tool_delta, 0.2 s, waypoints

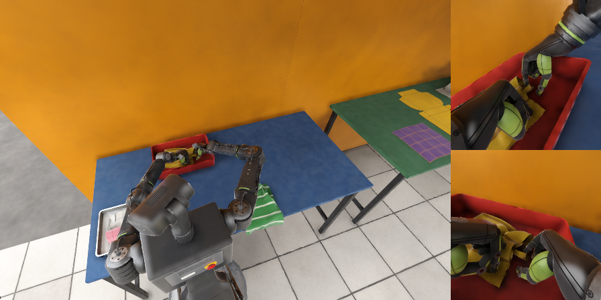R -208 1086 925, -44 89 -9, -22 -1 98, 17, tips 15 24 125, 15 69 125, 6 44 74, -10 40 66, -22 39 59. L -255 1093 883, 38 92 2, -23 12 -97, 0, tips 21 -44 80, 19 -40 121, 6 -43 75, -10 -41 66, -22 -39 60. Base. Camera 1909, -1 74 67, 100 2 0

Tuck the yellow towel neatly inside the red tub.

R499502487500500500499t500500499i500500500m500500500r500501499l500500499 L499501502500500500500t500499500i500501499m500500501r500500500l500500500 B500500500
